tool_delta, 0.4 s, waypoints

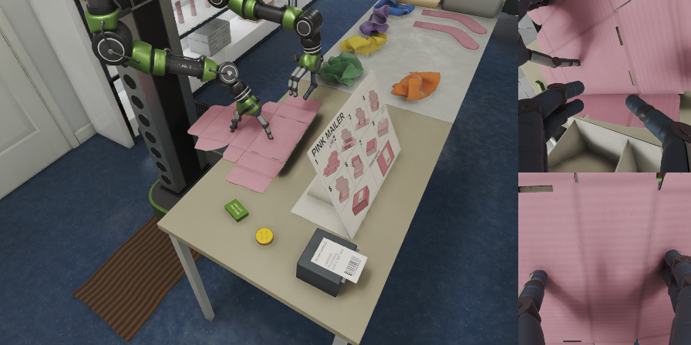R -70 822 976, 1 100 0, -91 1 40, 126, tips 0 -75 145, 12 74 146, -12 73 147. L 110 725 1059, -35 80 -48, 71 56 43, 47, tips 0 33 145, 12 -31 146, -12 -31 146. Base. Camera 1597, -4 73 68, 100 5 0

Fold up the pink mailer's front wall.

R501502506498500500491t500505503i500496501m500498501 L602506518510486438503t500501500i500498500m500498500 B500500500
